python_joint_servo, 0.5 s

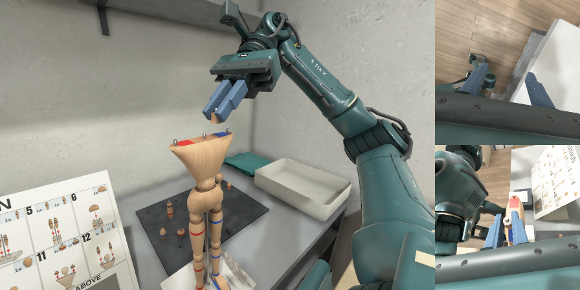R joints 123 70 -77 96 -24 99 -42, 316 -239 417, -13 77 -62, 99 16 -1, 15. L joints 126 4 99 126 -114 -61 -25, 182 512 101, 1 0 -100, 99 10 1, 66. Torso joints 294. Base. Head -40 20. Camera 101 -60 464, 72 -60 -34, -64 -77 0
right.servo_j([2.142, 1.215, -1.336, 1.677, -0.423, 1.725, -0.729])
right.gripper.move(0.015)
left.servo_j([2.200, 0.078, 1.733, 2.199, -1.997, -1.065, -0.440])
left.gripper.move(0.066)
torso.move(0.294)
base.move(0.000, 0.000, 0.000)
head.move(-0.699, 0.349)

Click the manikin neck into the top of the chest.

right.servo_j([2.123, 1.207, -1.337, 1.708, -0.427, 1.683, -0.724])
right.gripper.move(0.000)
head.move(-0.699, 0.350)
